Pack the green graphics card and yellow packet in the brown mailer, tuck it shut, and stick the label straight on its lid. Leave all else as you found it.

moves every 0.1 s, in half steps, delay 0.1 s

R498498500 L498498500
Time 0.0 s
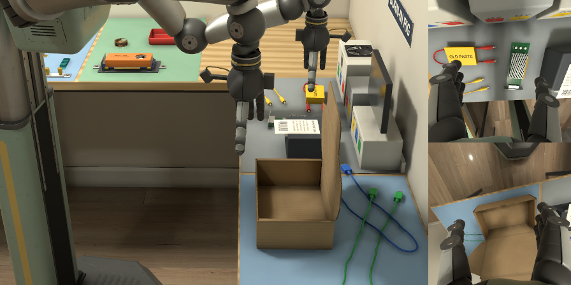C530 R514677570500600500518501598126t500425645i523574647m500574647r477574647e460579527 L566702692500600500481499402126t500576645i523426647m500426647r477426647e481674700

R494498501t500503500i500496500m500496500r500496500 L498494514507498495500t500496500i500504500m500504500r500504500
R488498502502500502500t500507500i500493500m500493500r500493500 L499486536522496487500t500493500i500508500m500508500r500508500
R484500502503502504500t500510500i500490500m500490500r500490500 L500474557537496476500t500490500i500510500m500510500r500510500
R484502502503502506500t500510500i500490500m500490500r500490500 L501466564546498467500t500489500i500510500m500510500r500510500
R484504500505502505500t500509499i500490499m500490499r500490499 L504462554551504460500t500491500i500510500m500510500r500510500
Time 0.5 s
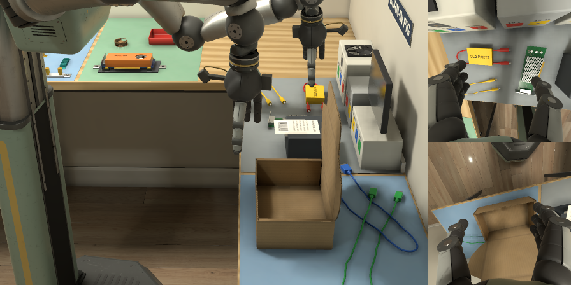C530 R512677570498600501519500598114t500433646i523565647m500565647r477565647e460579526 L567698701512597519485521403114t500567645i523435647m500435647r477435647e479675709

R482506499507504507500t500507499i500490499m500490499r500490499 L501460534552512456500t500492500i500510500m500510500r500510500
R477506495505504509500t500506500i500489500m500489500r500489500 L495460505548524455500t500494500i500511500m500511500r500511500
R477506493503502508500t500506500i500489500m500489500r500489500 L486464476543536459500t500494500i500511500m500511500r500511500
R473504496503500506500t500508500i500494500m500494500r500494500 L475472453537546466500t500493500i500504500m500504500r500504500
R471504494501500506500t500509500i500495500m500495500r500495500 L467480440534556471500t500492499i500504500m500504500r500504500
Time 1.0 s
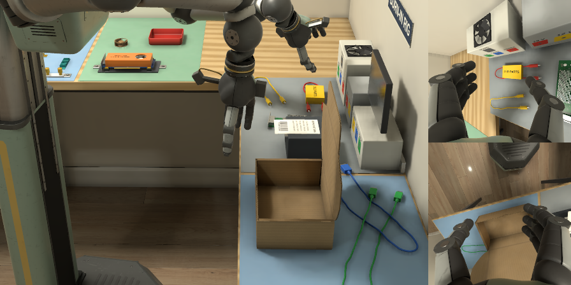C530 R507679570491599506522497598088t500442645i523548647m500548647r477548647e458581524 L567688704555568549486566426088t500557646i523451647m500451647r477451647e476667740

R469502494499498504500t500509500 L459488439532560481500t500491499i500504500m500504500r500504500
R465502495496496501500t500502500i500496500m500496500r500496500 L451494444533562491500t500499500i500502500m500502500r500502500
R463500497494494499500t500513500i500490500m500490500r500490500 L447496459536562499500t500488500i500509500m500509500r500509500
R464498499494490499500t500500499i500499500m500499500r500499500 L448498477541558504500t500500499i500501500m500501500r500501500
R467502507498488498500t500503499i500502500m500502500r500502500 L453496495546556507500t500497500
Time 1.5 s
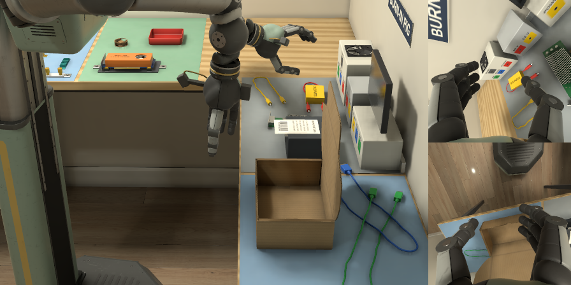C530 R498679568489599502518500598070t500453645i523541647m500541647r477541647e455582521 L555685691584546528463587466073t500547645i523457647m500457647r477457647e482643759

R471506512502488500500e493496495 L459492510548552511500
R475512508504492499500 L469488511548548513500
R475514496504498499500 L478488501548546513500
R472514488502502498500 L484492484544546514500e539416476
R469514484499502496500 L485502466539544517500e552406458
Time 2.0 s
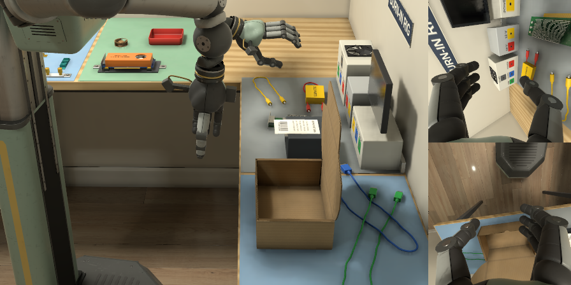C530 R491682569490599503511498599073t500454645i523544647m500544647r477544647e451583518 L546683691588547507453584526074t500547645i523455647m500455647r477455647e486621764

R467510485497504496500 L480516462537542521500e538410458
R464508487497504494500 L473528468538546527500e514442484
R465508493497502494500 L465532483539548531500e490486514
R463506497495502495500 L458530504541550532500e479492525
R468502501497504494500 L457522526541546534500e477484524
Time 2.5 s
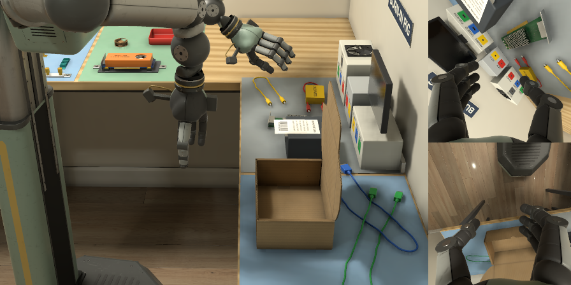C530 R482685566494600501514500599073t500454645i523544647m500544647r477544647e444585513 L539690684574566492459555573074t500547645i523455647m500455647r477455647e493604759

R469504498 L454518547544546536500e471494535
R471504498500502498500 L450510562542546536500e461488540
R472502500497502496500 L442504573540546539500e459484538
R476500502 L435492580536546539500e455478537
R476502502500502498500 L422486588533548544500e449484538
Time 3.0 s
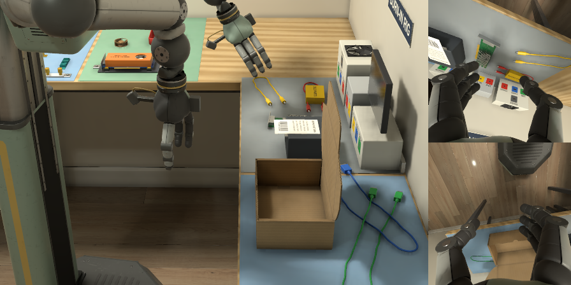C530 R475686566498600499516501599073t500454645i523544647m500544647r477544647e439587510 L525694699544590496486511598074t500547645i523455647m500455647r477455647e483600768

R478502503 L413480580525546545500
R482500503502502498500 L409476568515544546500
R484500502 L417476553508538541500e454496529
R488500500500502498500 L431478536503530534500
R490500499 L455484521501518522500
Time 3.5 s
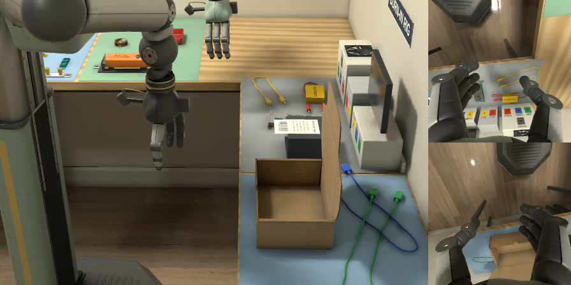C530 R470687567500600500518500598073t500454645i523544647m500544647r477544647e436588508 L502688717507600500526498597074t500547645i523455647m500455647r477455647e467599779

L481492507
R498500500
hold
L498500500500500500500
hold
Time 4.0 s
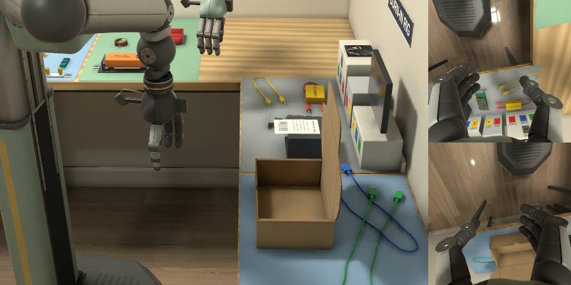C530 R470687566500600500518500598073t500454645i523544647m500544647r477544647e436588508 L498687719500600500531500595074t500547645i523455647m500455647r477455647e465599781

hold
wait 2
R498498498 L498498500
R496498499
hold
hold
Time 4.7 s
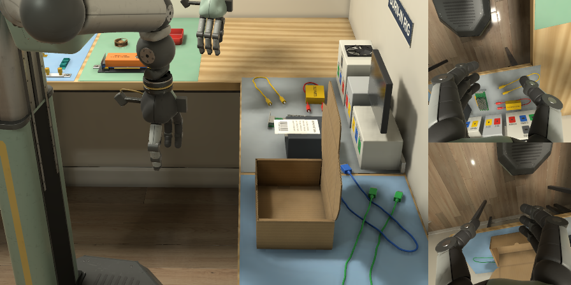C530 R469687566500600500518500598073t500454645i523544647m500544647r477544647e435588508 L498687719500600500531500595074t500547645i523455647m500455647r477455647e464599781

hold
B501498501
B506491503
L498498498 B512480506
B518470510
B523461513
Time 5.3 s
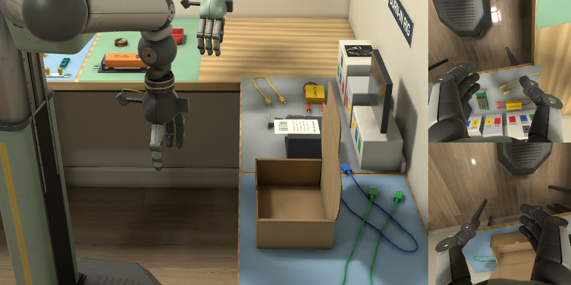C530 R471686564500600499517501598073t500454645i523544647m500544647r477544647e438588504 L498687717500600499530501595074t500547645i523455647m500455647r477455647e465599777

B528454515
B531449516
B533446518
B535444519
B535444519
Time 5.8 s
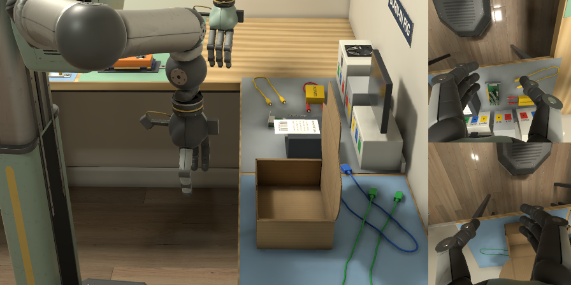C530 R487687540500600500512500599073t500454645i523544647m500544647r477544647e457588480 L506687694500600500524500597074t500547645i523455647m500455647r477455647e468599754

B532448517
B529452516
B526458514
B521465511
B515474508
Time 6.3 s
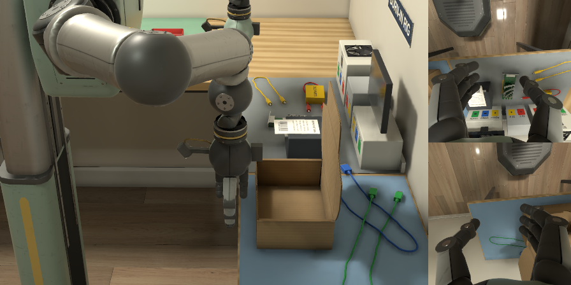C530 R506687515500600500505500600073t500454645i523544647m500544647r477544647e480588454 L515687670500600500518500598074t500547645i523455647m500455647r477455647e473599728

B509484506
hold
hold
hold
hold
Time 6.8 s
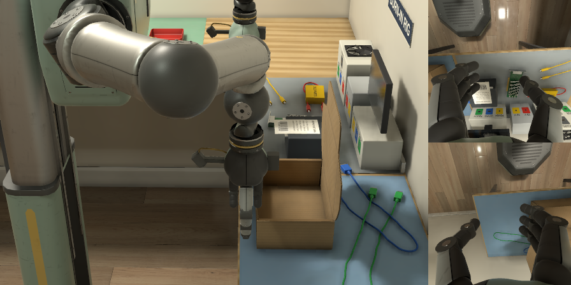C530 R511687509500600500504500600073t500454645i523544647m500544647r477544647e486588447 L517687665500600500516500599074t500547645i523455647m500455647r477455647e474599721

hold
hold
hold
hold
hold
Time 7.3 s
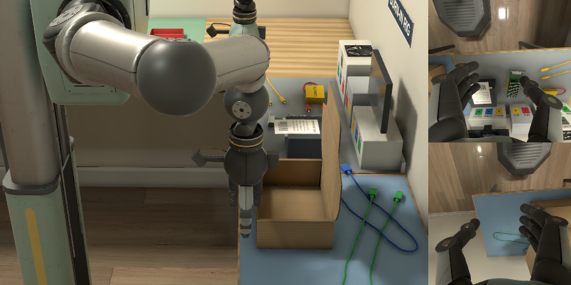C530 R512687510500600500504500600073t500454645i523544647m500544647r477544647e486588447 L517687665500600500516500599074t500547645i523455647m500455647r477455647e475599721

hold
L524508512
L554516524
L582524536498500500500
L600532544
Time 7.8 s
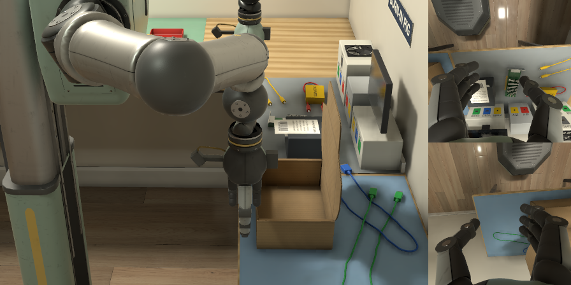C530 R511687510500600500504500600073t500454645i523544647m500544647r477544647e486588447 L522689667500600500516500599074t500547645i523455647m500455647r477455647e477599720

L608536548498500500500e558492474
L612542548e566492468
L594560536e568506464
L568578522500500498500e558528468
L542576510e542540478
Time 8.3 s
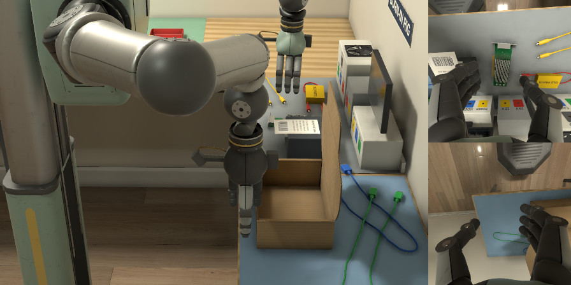C530 R512687510500600500504500600073t500454645i523544647m500544647r477544647e486588447 L550701679499600498516502599074t500547645i523455647m500455647r477455647e492598713

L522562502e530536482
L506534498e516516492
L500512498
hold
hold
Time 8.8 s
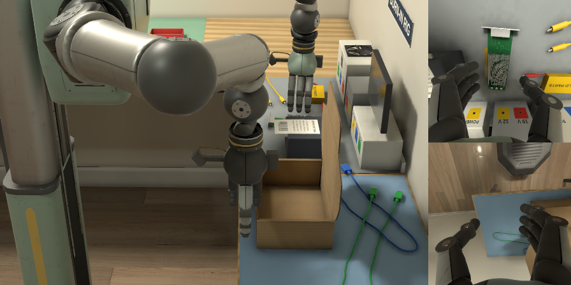C530 R511687510500600500504500600073t500454645i523544647m500544647r477544647e486588447 L557714680499600498517502599074t500547645i523455647m500455647r477455647e499605709

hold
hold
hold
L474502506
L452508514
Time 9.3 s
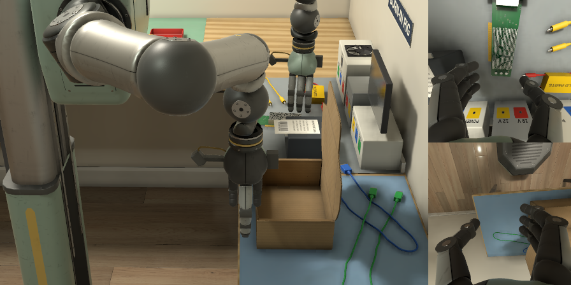C530 R512687510500600500504500600073t500454645i523544647m500544647r477544647e486588447 L557714680500600498517502599074t500547645i523455647m500455647r477455647e499605709

L446510518498498500500
L452508516
L472504508
L490500502
hold
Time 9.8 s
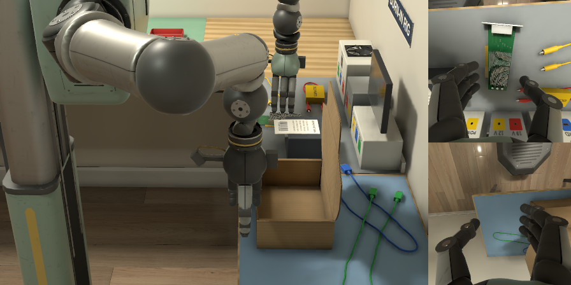C530 R511687510500600500504500600073t500454645i523544647m500544647r477544647e486588447 L546717684500600497516503599074t500547645i523455647m500455647r477455647e490606715

hold
L492522502i500501500m500501500r500501500
L488546504t500496500i500504500m500504500r500504500
L490558502
L496550500
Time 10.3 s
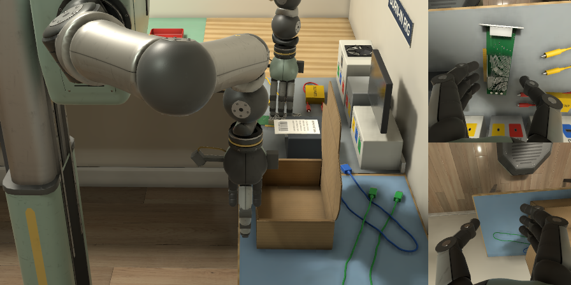C530 R511687510500600500504500600073t500454645i523544647m500544647r477544647e486588447 L545722685499600497516503599073t500546645i523456647m500456647r477456647e490608715

L498530498t500492499i500504499m500504499r500504499
Lt500499500i500501500m500501500r500501500
L498498500t500495500i500503500m500503500r500503500
Lt500502500i500499500m500499500r500499500
Lt500499500i500502500m500502500r500502500
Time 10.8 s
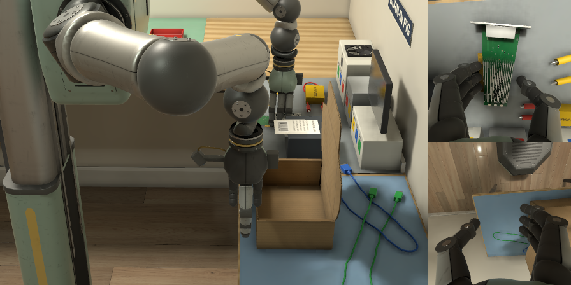C530 R512687510500600500504500600073t500454645i523544647m500544647r477544647e486588447 L545729685499600497516503599063t500541645i523460647m500460647r477460647e492611714

Lt500496500i500505500m500505500r500505500
Lt500495500
Lt500495500i500505500m500505500r500505500
Lt500495500i500505500m500505500r500505500
Lt500495500i500505500m500505500r500505500
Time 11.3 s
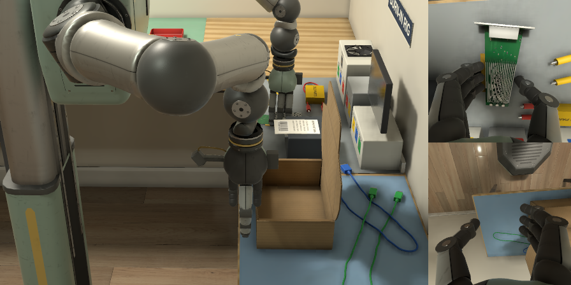C530 R512687510500600500504500600073t500454645i523544647m500544647r477544647e486588447 L545729685499600497516503599055t500537645i523465647m500465647r477465647e492611714

Lt500495500i500505500m500505500r500505500
Lt500498500i500501500m500501500r500501500
Lt500494498i500503499m500503499r500503499
Lt500489498i500505499m500505499r500505499
Lt500488497
L498498498t500488498i500506499m500506499r500506499
hold
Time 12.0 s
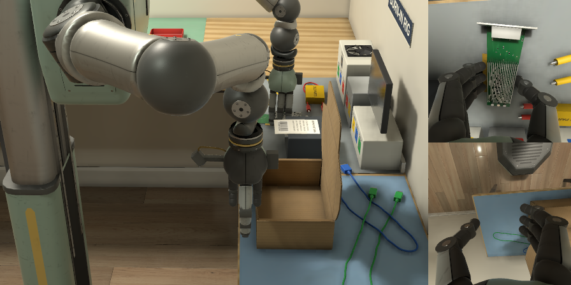C530 R511687510500600500504500600073t500454645i523544647m500544647r477544647e486588447 L545729685499600497516503599049t500534645i523467647m500467647r477467647e492611714

hold
hold
L498470500
L498438500
L500408498502504500500
L498390492502508500500
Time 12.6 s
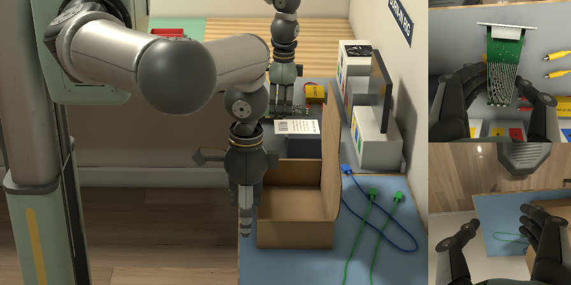C530 R512687510500600500504500600073t500454645i523544647m500544647r477544647e486588447 L545720685500600497516503599049t500534645i523467647m500467647r477467647e490609715

L494396466500522500500
L488416438500538500500e508468496
L486450412502552500500e536472480
L486482398502558500500e556484466
L484500392502560500500e564490460
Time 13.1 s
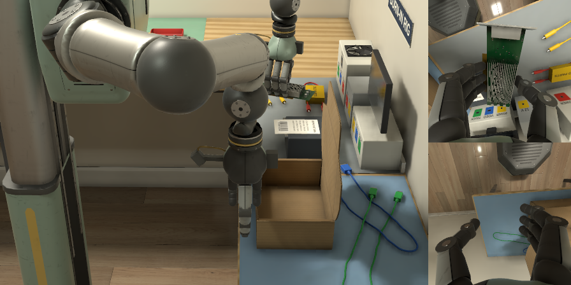C530 R511687510500600500504500600073t500454645i523544647m500544647r477544647e487588447 L543700670500600498546502589049t500534645i523467647m500467647r477467647e489601715

L482502390500560500500e568492454
L482502392500560500500e570488448
L480504392500562500500
L486502394500560500500
L488502392498560500500
